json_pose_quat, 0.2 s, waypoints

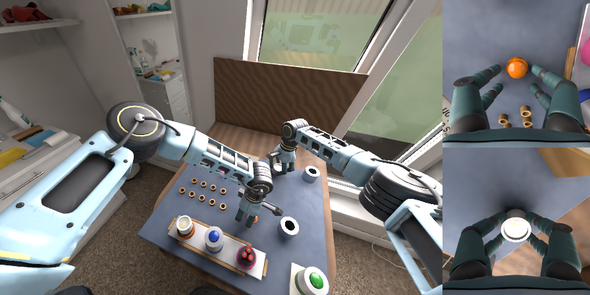R 608 -190 38, 0 0 -100, 86 50 0, 28, tips 19 -22 131, 19 22 131, -19 20 130, -19 -21 131. L 387 -57 31, 0 0 -100, -90 43 0, 47, tips 19 32 131, 19 -31 131, -19 -31 131, -19 31 131. Base. Camera 137 9 595, 71 9 -69, 13 -99 0
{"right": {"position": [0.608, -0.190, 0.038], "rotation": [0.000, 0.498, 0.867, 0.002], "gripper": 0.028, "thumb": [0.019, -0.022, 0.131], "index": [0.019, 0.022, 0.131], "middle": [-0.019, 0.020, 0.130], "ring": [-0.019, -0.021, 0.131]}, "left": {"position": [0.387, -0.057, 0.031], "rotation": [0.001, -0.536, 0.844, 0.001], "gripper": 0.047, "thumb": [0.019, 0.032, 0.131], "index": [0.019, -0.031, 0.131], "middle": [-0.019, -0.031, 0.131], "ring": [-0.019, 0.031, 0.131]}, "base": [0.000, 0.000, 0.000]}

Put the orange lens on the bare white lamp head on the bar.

{"right": {"position": [0.608, -0.190, 0.039], "rotation": [0.002, 0.499, 0.866, 0.003], "gripper": 0.014, "thumb": [0.019, -0.016, 0.129], "index": [0.019, 0.011, 0.128], "middle": [-0.019, 0.011, 0.127], "ring": [-0.019, -0.011, 0.127]}, "left": {"position": [0.387, -0.057, 0.025], "rotation": [0.000, -0.534, 0.845, 0.001], "thumb": [0.019, 0.031, 0.130], "index": [0.019, -0.032, 0.131], "middle": [-0.019, -0.032, 0.131], "ring": [-0.019, 0.032, 0.131]}, "base": [-0.001, 0.000, 0.000]}
